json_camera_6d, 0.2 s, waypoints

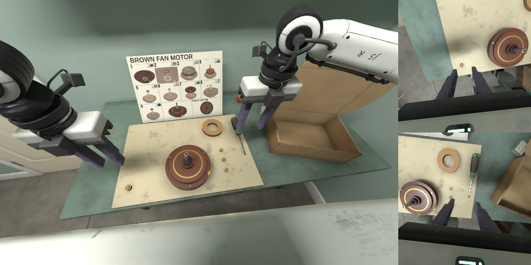R 169 -24 440, 0 59 81, 100 -7 5, 60. L -244 79 365, 1 59 81, 99 -9 5, 43. Base. Camera 532, 0 -59 -81
{"right": {"position": [0.169, -0.024, 0.440], "rotation": [-0.091, -0.807, 0.584, 0.996, -0.074, 0.054], "gripper": 0.060}, "left": {"position": [-0.244, 0.079, 0.365], "rotation": [-0.102, -0.805, 0.584, 0.995, -0.090, 0.051], "gripper": 0.043}, "base": [0.000, 0.000, 0.000]}

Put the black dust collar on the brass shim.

{"right": {"position": [0.169, -0.024, 0.440], "rotation": [-0.091, -0.807, 0.584, 0.996, -0.074, 0.053], "gripper": 0.060}, "left": {"position": [-0.247, 0.079, 0.366], "rotation": [-0.085, -0.807, 0.584, 0.996, -0.070, 0.048], "gripper": 0.043}, "base": [0.000, 0.000, 0.000]}
